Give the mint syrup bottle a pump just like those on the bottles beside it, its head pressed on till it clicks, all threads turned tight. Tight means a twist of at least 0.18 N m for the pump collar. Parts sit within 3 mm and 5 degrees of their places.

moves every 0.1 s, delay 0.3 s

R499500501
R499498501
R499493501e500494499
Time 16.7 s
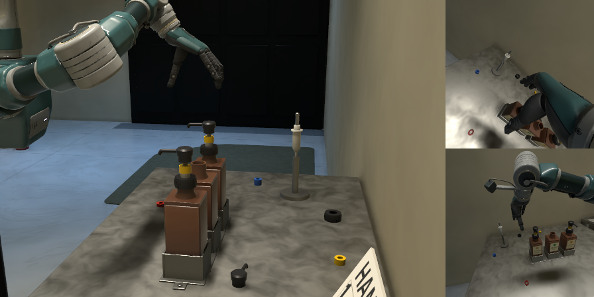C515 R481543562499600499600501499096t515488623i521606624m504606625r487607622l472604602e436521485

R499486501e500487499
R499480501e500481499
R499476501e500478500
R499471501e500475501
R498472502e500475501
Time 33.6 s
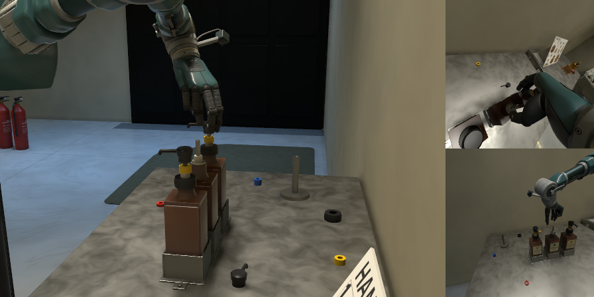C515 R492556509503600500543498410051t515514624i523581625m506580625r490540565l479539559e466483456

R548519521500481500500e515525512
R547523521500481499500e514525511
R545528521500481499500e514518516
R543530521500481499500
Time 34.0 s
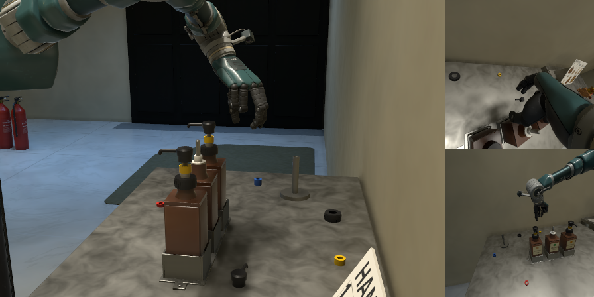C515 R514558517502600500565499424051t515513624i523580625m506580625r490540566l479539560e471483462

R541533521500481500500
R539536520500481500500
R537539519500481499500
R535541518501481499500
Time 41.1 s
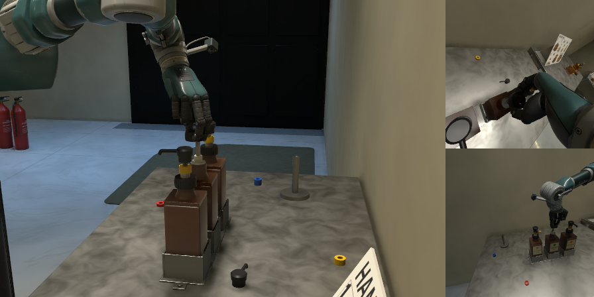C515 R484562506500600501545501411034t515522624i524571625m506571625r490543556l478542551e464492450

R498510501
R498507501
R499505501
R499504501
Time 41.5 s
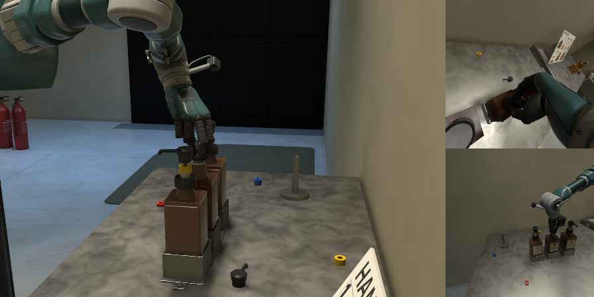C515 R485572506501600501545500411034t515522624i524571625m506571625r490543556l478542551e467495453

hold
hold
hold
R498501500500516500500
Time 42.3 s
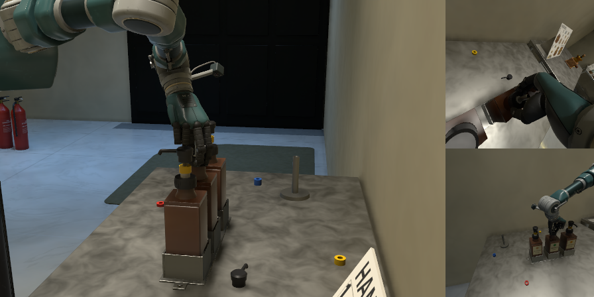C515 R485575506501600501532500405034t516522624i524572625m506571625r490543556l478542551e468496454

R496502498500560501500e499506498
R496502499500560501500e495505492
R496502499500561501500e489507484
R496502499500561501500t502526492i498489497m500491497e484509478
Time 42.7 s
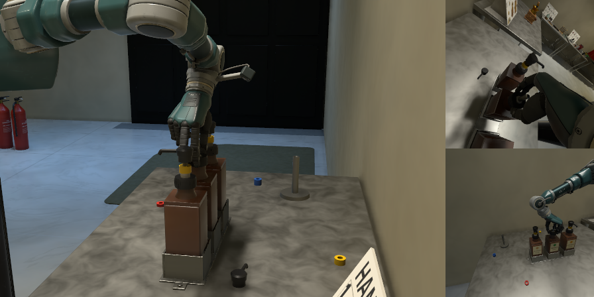C515 R485575506501600500455501411034t516522624i524571625m506571625r490543556l478542551e472497459

R496502499500561500500e479509474
R496502499499560500500t503525493e476508473
R496502500500560501500t504526493e469508469
R496502500500561500500t505529491m500490497
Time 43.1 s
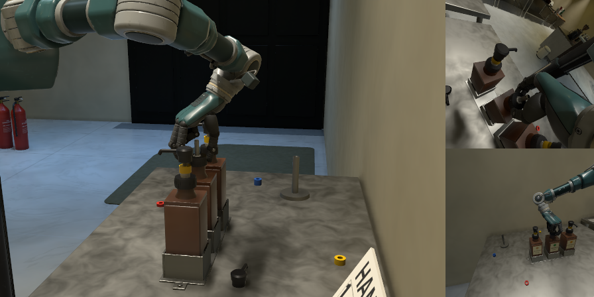C515 R485575506501600501403501476034t514521624i524570625m506570625r490543556l478542551e468500454

R497502500500561500500t504523494i499492498m500492498
R497502500500561500500t501508499i500497500m500497500
R497502500501559500500t500499500i500501500m500500499
R497501500501553499500t501498500m500501500
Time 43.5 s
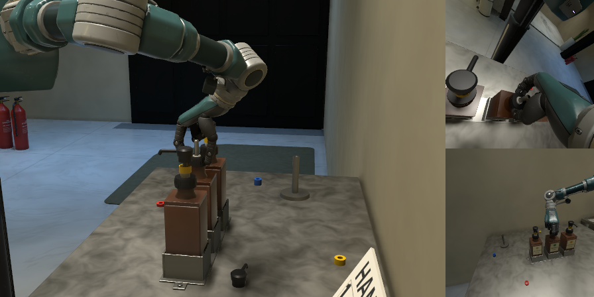C515 R485575506501600499418501558034t513521624i523570625m506570624r490543556l478542551e456503441

R498501500500542499500t502498500i500502500m500501500
R499500501500522500500t502498500i500503500m500502500
R500500501501502500500t501495500i500506500m500505500r500499501l500499501
R500500501500481500500t501496500i500506500m500506500r500499502l500500503
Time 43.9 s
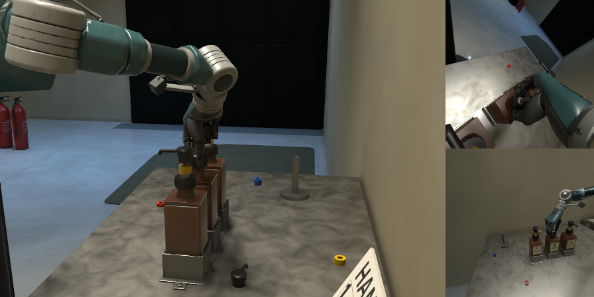C515 R485575506500600500483500599038t512519624i523571625m506573625r490543556l478542551e436509430

R499500500500466500500t501497500m500504500r500498506l500499504
R499500501500453500500t501499500r500499504l501498506e540487520
R498500501500445500500r500498506
R498500501500441501500i500501500r500499505l500499502e549485533
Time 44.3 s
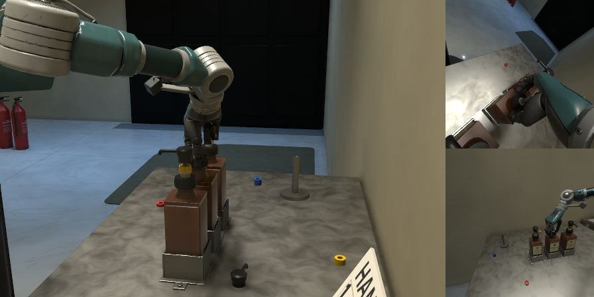C515 R485576506500600500477500597048t514515624i523577625m506578625r490542557l478542553e434509429

R498500500500440501500t501500500l500500502
R499499499500440500500
R498499500499440500500r500500501
R499499500499441500500t500501500e529490532
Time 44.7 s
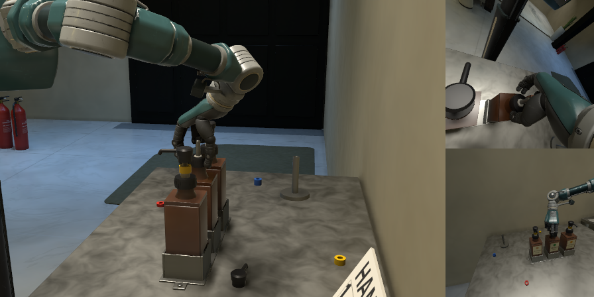C515 R485576506500600501415500553049t514514624i523578625m506579625r490540564l478540558e452504439

R499499500499441500500l501499501
R499499500499440500500t499502501m500500501
R499499501499440500500
R500499501500440499500e507494510
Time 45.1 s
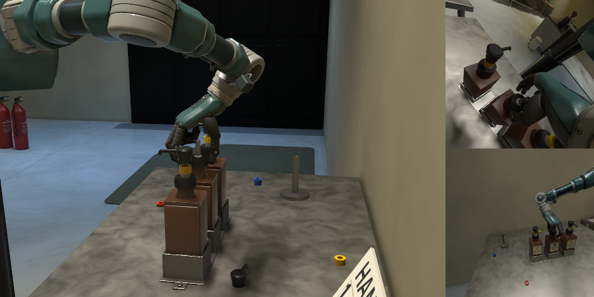C515 R485576506500600501404500471050t515514624i523579625m506579625r490540566l478540559e466500452

R500499501500440499500t500501500
R500499501500440499500t500500499
R499499501500442499500t500503499i500498500m500497499e492495490
R499499502500449499500t500504499i500499500
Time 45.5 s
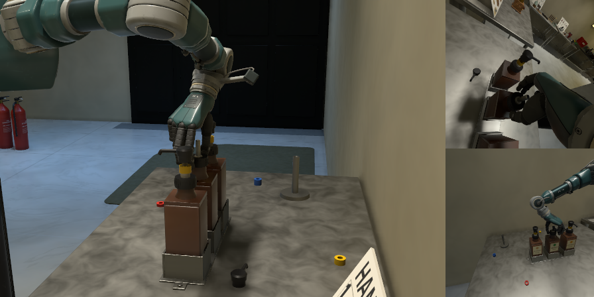C515 R485576506500600501460501409049t515515625i523579625m506579626r490540566l479539560e472498459

R499499502500459499500t501512499i500495500m500494499r500500498l500501498
Rt500503500m500496500r499500500l500501500
R499499501500499500500t500503500i500496500m500496500r500500501l500500501
R499500501500519500500t499497500i500501500m500496500r500500501l500500501
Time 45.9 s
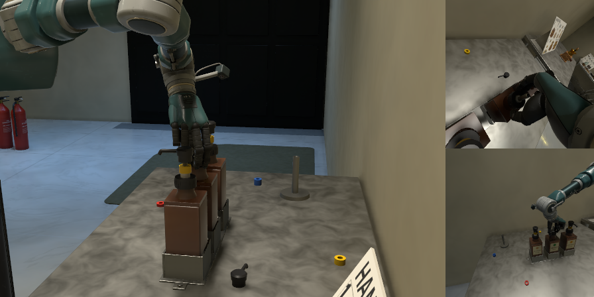C515 R485576506500600500536500407044t515518624i523577625m506576625r490540566l479539560e470496456

R498500500500534500500t500508499i500497500
R498500500499547500500t503524494i499489498m500490497r500500497l500500497e511500514
R498500500499555500500t504538486i498481495m499483493
R499500500500559500500t505537485i498481495m499483493r500500497l501500497
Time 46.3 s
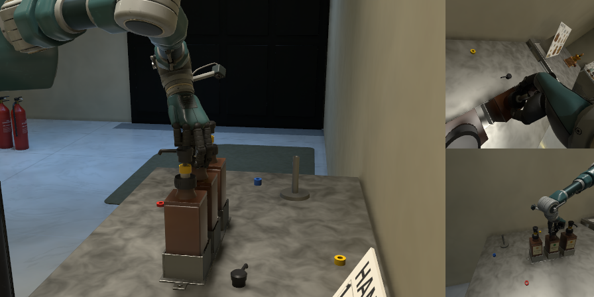C515 R485576505500600500530500405039t515520624i524575625m506572625r490540566l479539560e469496455

R498501498500560500500t505535487i498480495r500500497l501501497e497506494
R497500498500560501500t505531489i498481496m500485495r500500497
R497501499500561501500t505528491i498483496m500487496r500500497l500500498
R497501500500561500500t505524493i498487497m500490497r500500497l500500498
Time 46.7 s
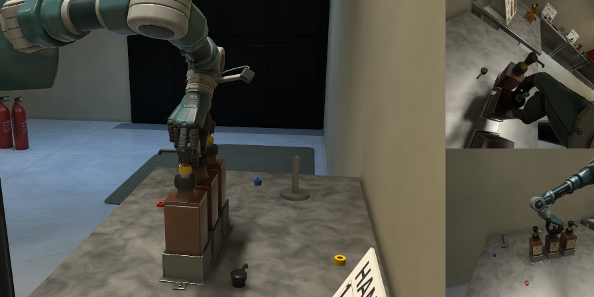C515 R485576506501600500455501411032t513525623i524574625m505570624r490540563l479539557e472498459

R497501499500560500500t505520495i498489498m500492498l500500498e480506476
R496502499500560500500t504516496i498491498m500494498r500501497l500501498
R496502500500560500500t504514497i498493499m501495499l500501498
R496502500500560500500t504513497i499494499m501497499
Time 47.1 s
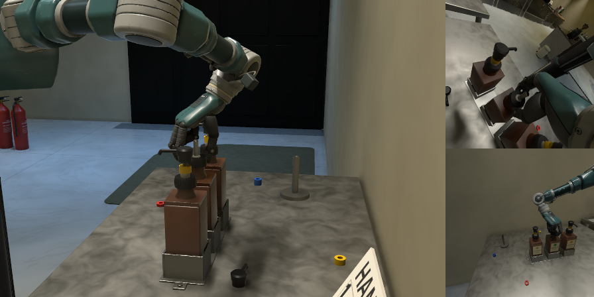C515 R485575506501600500403501476032t513524624i524573625m506570625r490540559l479540554e468500453

R497502500500560500500t503511498i499496499
R497501500501561500500t501504500i500498500m500499500
R497501500501560500500t501500500i500501500m499500500r500500501l500500501
R497501500501553499500t501499500i500501500m499501500
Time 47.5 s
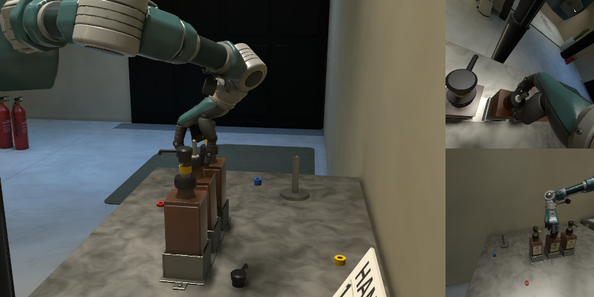C515 R485576506501600499418501558034t513522624i524572625m506570625r490541557l478541552e456503441

R498501501500542499500t501499500i500502500m500502500
Rt502499500i500503500m500502500
R499500501501501500500t501495500i500506500m500505500r500500501l500499501
R499500500501481500500t502494500i500505500m500506500r500500502l500500502
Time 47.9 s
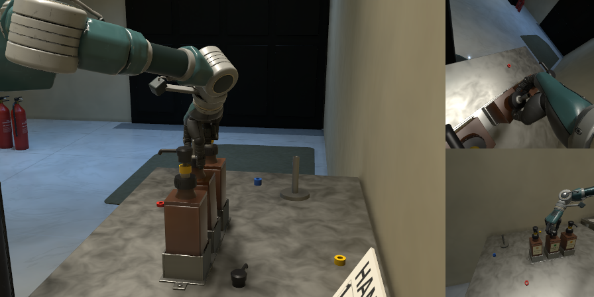C515 R485576506500600500483500599038t513520624i524573625m505572625r490541558l478541552e436508430

R498500500500466500500i500502500m501506500r499501504l501498505
R498500500500453500500t501498500m501503500r500500504l501499504e540490520
R499500501500445500500t501500500r500500504l500500503
R499500501500441500500l500500502
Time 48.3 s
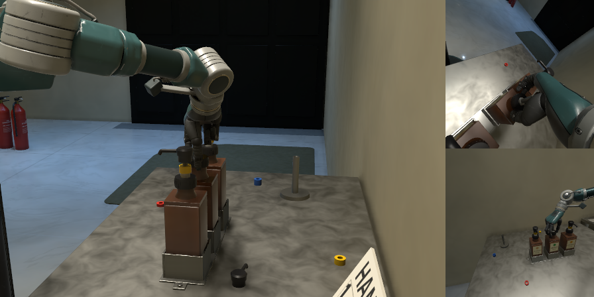C515 R485576506500600500477500597048t514515624i524579625m505578625r490541559l478541554e434508429

R499500500499441501500t500501500r500500502
R498500499499440501500r500500502e540486536
R499499500500440500500l500500501
R499498500500440500500
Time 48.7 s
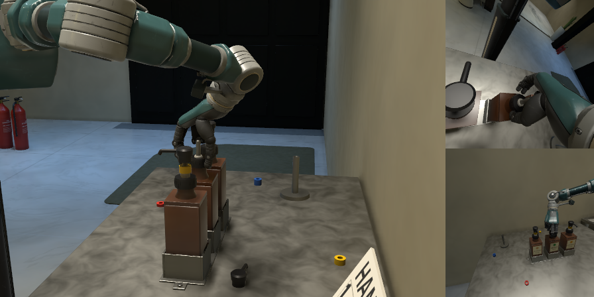C515 R485576506500600501415500553050t515514624i524578625m506579625r490541564l478540558e452505438

R498499500499440500500t499502500
R499500500499440499500e518491524
R500499501500440499500t499503500
R500499501499440499500
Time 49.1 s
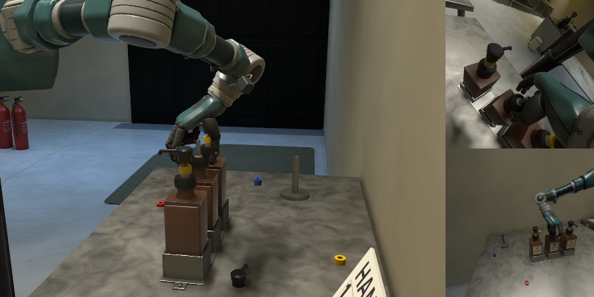C515 R485576506500600501402500481050t515513624i524578625m506579625r490541565l478539559e466501451

R499499501499441499500t500501500
R499499501500441499500e498494499
R500499501500442499500t500502500i500497500m500498500
R499499502500448499500t501503500i500498500m500499500
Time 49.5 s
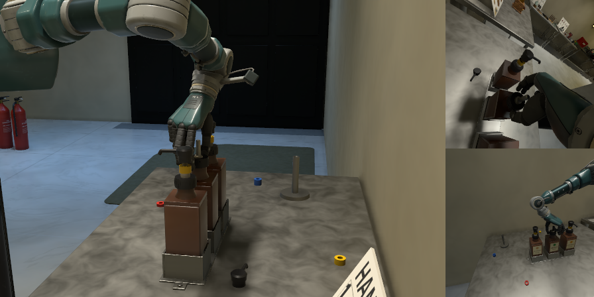C515 R485576506500600500460500408048t515516624i524578625m506579625r490541565l478540559e472498459

R498499502500458500500t501512498i500495499m500495499r500500499l501500499
R499499502500475500500t501500500i500499500m500500501r500500501l501500500
R499499501t500507499i500496500m500496500r500500499l501500499
Rt499495501i500500501m500500501r500500501l500500501
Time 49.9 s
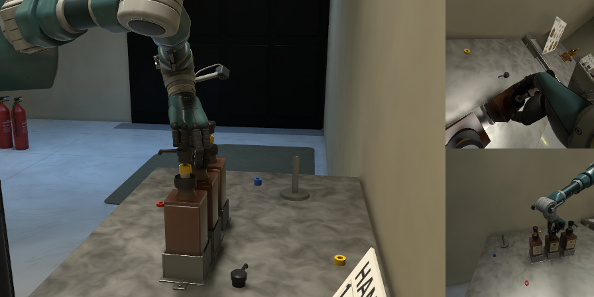C515 R485576505500600500536500407045t515518624i524576625m506578625r490541565l478540559e470496456

Rm500499500
hold
Rt500498500
hold
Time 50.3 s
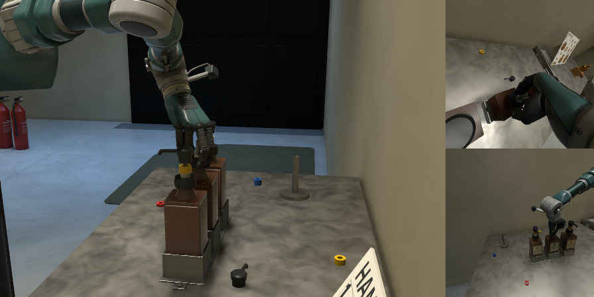C515 R485576505500600500549500413039t515522624i524576625m506575625r490541565l479539559e467496453

Ri500499499
R499500501
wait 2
R498500501
R500500501500502500500t500505500i500501500m500495500
R502500501500505500500
R503500501500514500500t500505500m500495500
R501500500500527500500t501500500m500499500e509498513
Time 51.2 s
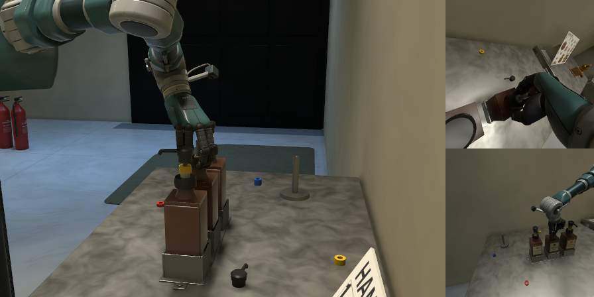C515 R485576506500600500549500413044t515517624i524576625m506576625r490541566l479539560e467497453

R500500500500540500500t502515496i499492499m500492497r500500499l500500499
R499500500499551500500t504531490i499485497m499485494r500500497l500500497
R498500500499558500500t506541484i498480496m499480492l501500497
R498500499499560500500t505538485i498484496r500500497e501505500
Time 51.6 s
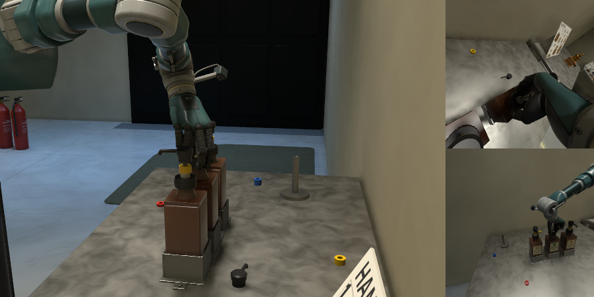C515 R486576505500600500530501405040t514520624i524577625m506573626r490541566l479539560e470496456

R498500498500560500500t505536486i498483496r500500497l501501498
R498500499500561500500t504533488i498484496m500482493l500500498
R497501499500561500500t504529490i499486497m500484494r500500497l500500498e487505482
R497501500500560500500t503526492i499488498m500486496r500500497l500500498
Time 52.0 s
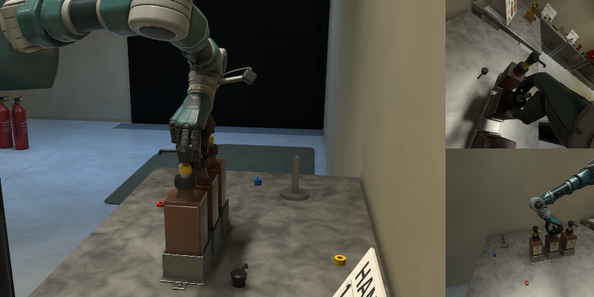C515 R486576506500600500455500411033t514524624i524573625m506572625r490541563l479540557e473498460

R497501500500560500500t503522494i499490498m500488497l500501498
R497501500500560500500t503520495i498492499m500489497r500501497l500501498
R497501499500561500500t503518496i498493499m500490497l500501498
R497501500500561500500t503516496i499494499
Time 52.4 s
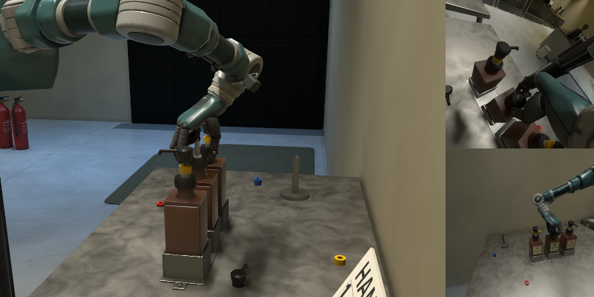C515 R486576506501600500403501476034t514523624i524573625m506571625r491540560l479540554e468500453

R498501500500560500500t502509499i500497500m500495499
R498501500500560499500t500501500i501500500m500499500r500499501l500500501
R498500500501556499500t500499500i500501500m500501500
R498500500501549499500i500502500m500502500
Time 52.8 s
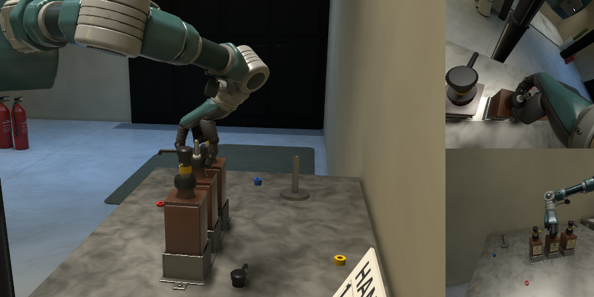C515 R486576506500600499419500558035t514522624i523573625m506572625r491541557l479541552e454504440

R499500501501533499500t501499500i500503500m500502500
R499499501500512499500t501499500i500503500m500503500
R499499501500491500500t501493500i500506500m500506500r500500502l501499502
R499500501500473500500t502494500i500503500m500504500l501498503
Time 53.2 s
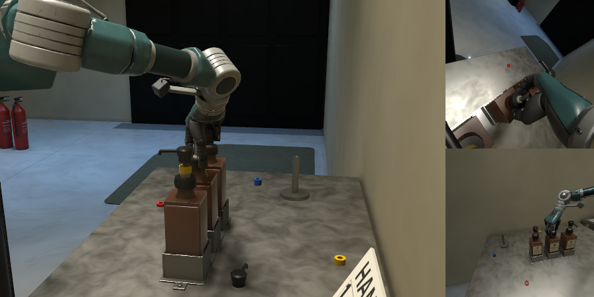C515 R486577506500600500483500599039t513520624i524574625m506574626r491540558l478541553e436508429

R498501501500459500500t501496500r499501504l500499502
R498500500500449501500r499500504l500500502
R498500500500443501500r500500504l500500502
R499500500500440501500r500499503
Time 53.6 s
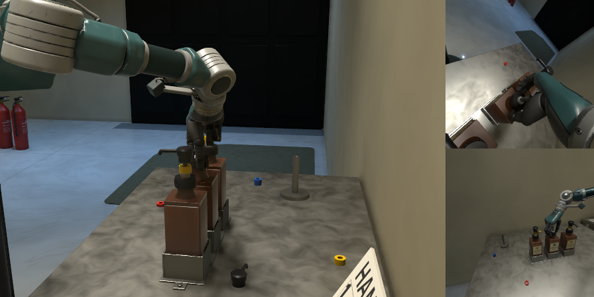C515 R486577506500600500478500597049t514515624i524579625m506579626r491540560l479540554e437508430

R499500500500440500500t500501500r500500502l500500502
R498499500499440500500r500500502l500500502
R498499500499440500500
R499499500499440500500
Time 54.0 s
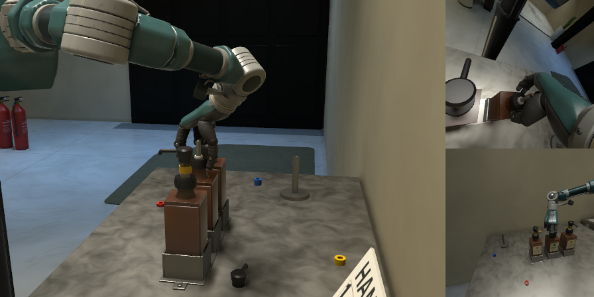C515 R486577506500600501415500553050t515514624i524579625m506579626r490540564l479540557e455506440

R500500500499440500500l501500501
R500500500499440500500e518474526
R499499500499441499500
R500497501500441499500e506481511
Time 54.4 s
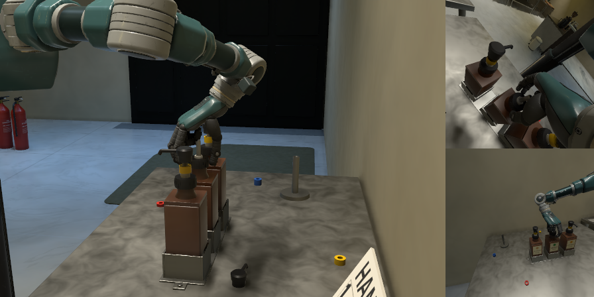C515 R486577506500600501404500470049t515515624i524579625m506579626r490540566l478540559e467506452

R499500501500440500500
R500499501500440499500
R499499501500445499500t500501500m500499500e490496487
R498498502500453499500t501508499i499496500m500496499r500500499l500500499
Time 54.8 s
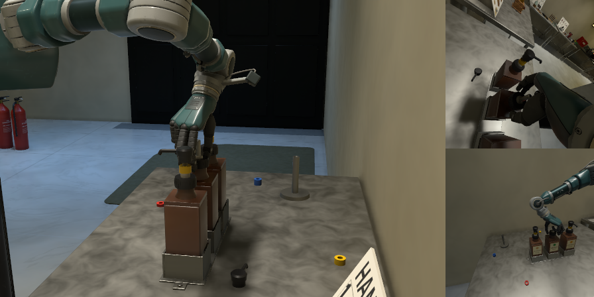C515 R486577506500600501459500409049t515515624i524579625m506579626r490540566l479540559e473498459

R499499502500469499500t500502500i500498500m500497500r499500500l500499500
R499499501500489500500t500504500i500495500m500495500
R499500501500510500500t500503500i500495500m500495500l500500501
R499500501500527500500t500504500m500495500
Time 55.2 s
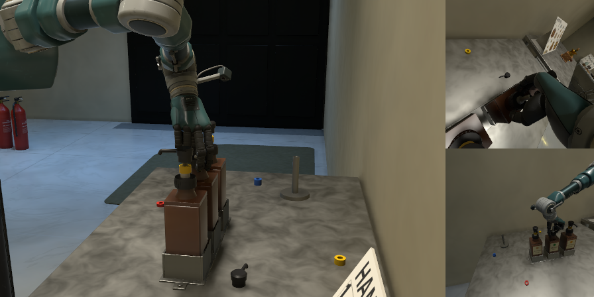C515 R486577505500600500536500407047t515516624i524578625m506578625r490540566l479540559e469496455

R499501500500541500500t500499500i500495500m500496500r501500500e510501513
R498501499499551500500t501513498i499494499m500493498r501500499l500500499
R498500500499557500500t503529492i499487497m500487495r500500497l500500497
R497500500500560500500t505539486i498484495m500483493r500500497l501500497e501506501
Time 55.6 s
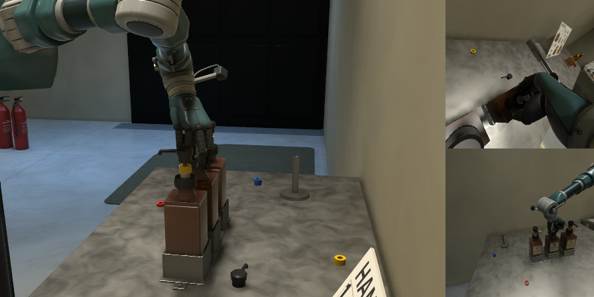C515 R486577506500600500536500407038t515520624i524573625m506573625r489540566l479539560e470497456

R497500500500560500500t504535488m500485494r500500497
R497500499500559500500t504533489i498484496m499484494r500500497l501501498
R497500499500559500500t503529491i498486497m499485495l501500498
R497501499500560500500t503526492i498488497m499487496r500500497l500500498e483506478
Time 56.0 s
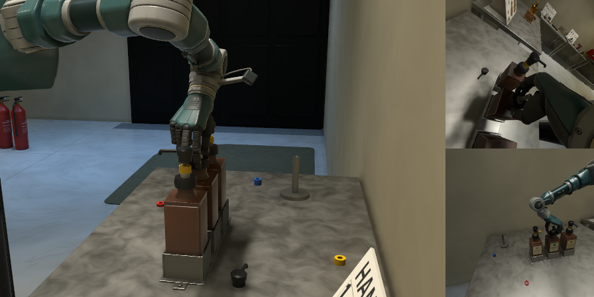C515 R486577506500600500454500411034t515522624i524571625m506571625r490540564l479539557e473498460

R497501500500560500500t502522495i498490498m500489497r500500497l500500498
R498501500500559500500t502518495i499492498m500491497l500500498
R498501500501559499500t502516497i499493499m500492498r500501497l500501498
R498501500500560499500t502515497i499494499m500493498l500501498
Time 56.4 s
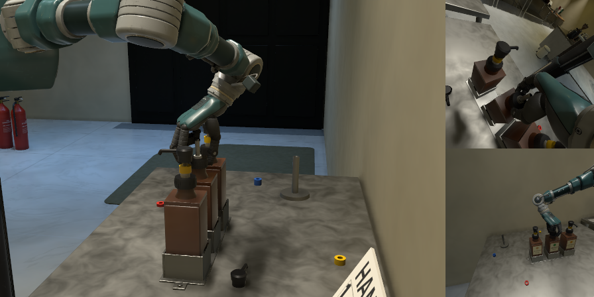C515 R486577506500600500403500477034t515522624i524571625m506571625r490540561l479540555e468501453

R497500500500560499500t501508499i499497499m500496499r500500499l500500499
R498500501500560499500t500501500i500500499m501500500r500499501l500499501
R498500501501555499500t501500500i500501500m500501500
R499500501501548498500t501499500i500502500m500502500
